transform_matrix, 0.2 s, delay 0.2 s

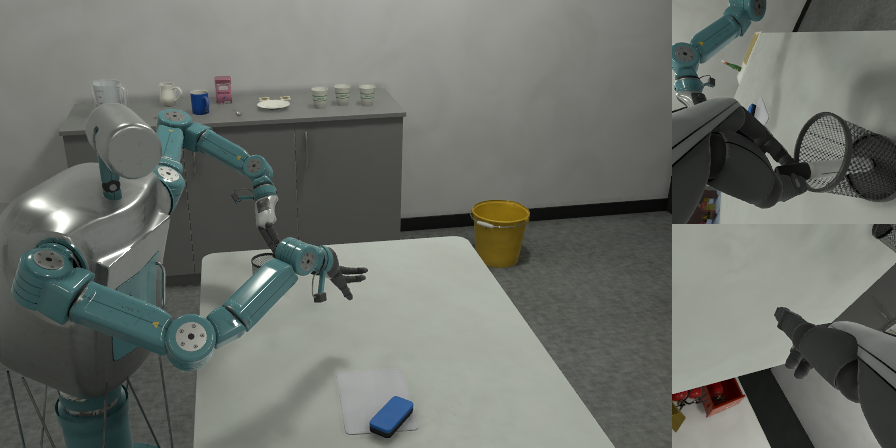R 666 168 928, 88 45 -16, -46 70 -54, 0, tips 65 96 79, 23 81 105, 5 84 111. L 365 363 860, 35 -3 -94, -28 95 -13, 3, tips 16 -35 125, 15 -60 126, 7 -45 62. Camera 1001 -1319 1724, -25 88 -40, 96 27 -1
right matrix: 0.134 -0.456 0.880 0.666 -0.549 0.705 0.449 0.168 -0.825 -0.544 -0.156 0.928; gripper: 0.000; thumb: 0.065 0.096 0.079; index: 0.023 0.081 0.105; middle: 0.005 0.084 0.111
left matrix: -0.896 -0.277 0.347 0.365 -0.304 0.952 -0.025 0.363 -0.323 -0.128 -0.938 0.860; gripper: 0.003; thumb: 0.016 -0.035 0.125; index: 0.015 -0.060 0.126; middle: 0.007 -0.045 0.062

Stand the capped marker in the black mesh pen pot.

right matrix: 0.134 -0.456 0.880 0.666 -0.550 0.705 0.449 0.168 -0.825 -0.544 -0.156 0.928; index: 0.023 0.080 0.105
left matrix: -0.896 -0.277 0.347 0.366 -0.304 0.952 -0.025 0.363 -0.323 -0.128 -0.938 0.860; gripper: 0.008; thumb: 0.015 -0.032 0.125; index: 0.015 -0.064 0.126
